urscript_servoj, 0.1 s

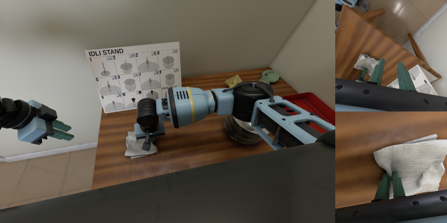R joints 90 13 -95 95 69 -80 84, 413 9 14, 0 4 -100, -1 100 4, 9. L joints 108 69 -91 124 90 -73 -12, 418 271 174, 12 -24 -97, 91 41 1, 29. Torso joints 455. Base. Camera 156 -15 562, 58 -12 -80, -20 -98 0
servoj([1.5707, 0.2296, -1.6655, 1.6629, 1.2040, -1.3902, 1.4655]) # right
rq_move(234) # right
servoj([1.8916, 1.2102, -1.5893, 2.1619, 1.5746, -1.2719, -0.2024]) # left
rq_move(187) # left
set_torso([0.455])
set_base([0.000, 0.000, 0.0000])

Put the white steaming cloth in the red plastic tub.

servoj([1.5833, 0.2196, -1.6540, 1.6680, 1.2173, -1.4124, 1.4787]) # right
rq_move(244) # right
servoj([1.8924, 1.2112, -1.5887, 2.1623, 1.5753, -1.2723, -0.2029]) # left
